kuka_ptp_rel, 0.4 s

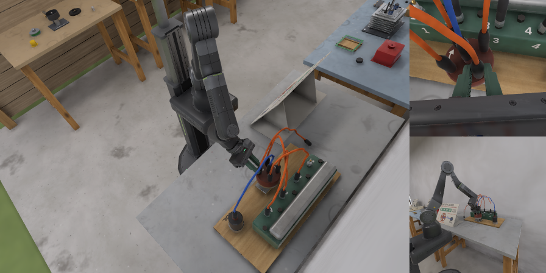R joints 29 34 98 69 33 -102, 545 -164 1010, 67 21 -71, 30 -96 0, 19. Torso joints 529. Base. Camera 873 -585 1976, -50 32 -80, 68 72 -14

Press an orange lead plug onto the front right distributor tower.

PTP_REL {A1 -0.14, A2 -0.07, A3 0.01, A4 -0.28, A5 -0.21, A6 0.36}
GRIP(33.5)
